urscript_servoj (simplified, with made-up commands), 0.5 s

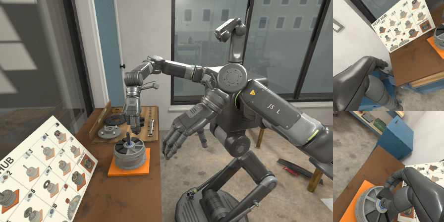R joints 104 22 -97 88 110 -52 -14, 477 46 199, 0 -1 -100, 23 97 -1, 24, tips 15 27 124, 24 66 125, 6 65 125, -10 42 56, -22 42 51. L joints 84 86 -46 125 87 -91 38, 359 364 301, 0 -1 -100, -100 0 0, 96, tips 15 12 123, 21 -106 124, 4 -106 125, -13 -107 122, -28 -104 102. Torso joints 314. Base. Camera 511 765 617, -21 -88 -43, -97 23 0
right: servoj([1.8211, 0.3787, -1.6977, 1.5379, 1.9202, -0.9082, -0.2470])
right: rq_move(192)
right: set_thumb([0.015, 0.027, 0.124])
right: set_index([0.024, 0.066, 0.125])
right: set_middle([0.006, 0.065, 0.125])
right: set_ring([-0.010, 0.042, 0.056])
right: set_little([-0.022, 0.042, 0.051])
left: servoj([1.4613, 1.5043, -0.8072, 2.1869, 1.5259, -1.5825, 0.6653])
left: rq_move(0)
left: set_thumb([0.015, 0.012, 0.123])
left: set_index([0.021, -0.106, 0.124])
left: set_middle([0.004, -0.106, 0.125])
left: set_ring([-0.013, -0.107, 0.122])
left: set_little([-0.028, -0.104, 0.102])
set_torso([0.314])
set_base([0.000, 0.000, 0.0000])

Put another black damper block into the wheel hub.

right: servoj([1.7190, 0.3383, -1.7309, 1.5209, 1.8618, -0.8302, -0.2863])
right: rq_move(232)
right: set_thumb([0.016, 0.040, 0.121])
right: set_index([0.023, 0.061, 0.123])
right: set_middle([0.006, 0.058, 0.123])
left: servoj([1.4566, 1.5062, -0.8109, 2.1909, 1.5227, -1.5761, 0.6679])
set_torso([0.317])
